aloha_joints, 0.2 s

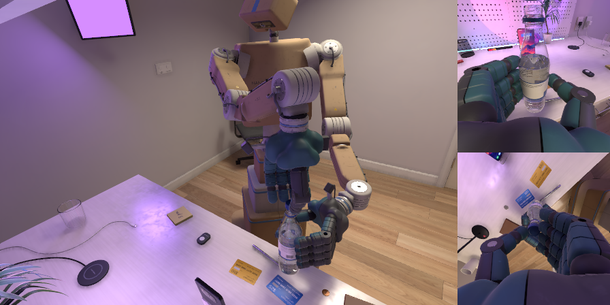R joints 72 8 48 15 -113 -162, 706 -130 266, 4 0 -100, -100 4 -4, 22, tips 0 -26 180, 43 22 183, 14 22 183, -14 22 183, -43 21 183. L joints 41 -3 41 88 -51 -7, 700 -119 113, 41 -90 -16, -91 -42 0, 53, tips 0 41 179, 43 -37 183, 14 -37 183, -14 -37 183, -43 -37 183. Torso joints 507. Camera 1176 -299 639, -90 5 -44, 9 99 -8
[0.721, -0.058, 0.715, 1.539, -0.892, -0.127, 0.34, 0.000, 0.041, 0.179, 0.043, -0.037, 0.183, 0.014, -0.037, 0.183, -0.014, -0.037, 0.183, -0.043, -0.037, 0.183, 1.255, 0.140, 0.838, 0.258, -1.965, -2.830, 0.14, 0.000, -0.026, 0.180, 0.043, 0.022, 0.183, 0.014, 0.022, 0.183, -0.014, 0.022, 0.183, -0.043, 0.021, 0.183, 0.507]

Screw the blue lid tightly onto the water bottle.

[0.720, -0.058, 0.717, 1.538, -0.892, -0.125, 0.24, 0.000, 0.019, 0.174, 0.043, -0.025, 0.181, 0.014, -0.025, 0.181, -0.014, -0.025, 0.181, -0.043, -0.024, 0.181, 1.245, 0.138, 0.843, 0.255, -1.960, -2.831, 0.05, 0.000, -0.023, 0.179, 0.043, 0.021, 0.183, 0.014, 0.021, 0.183, -0.014, 0.021, 0.183, -0.043, 0.020, 0.183, 0.507]
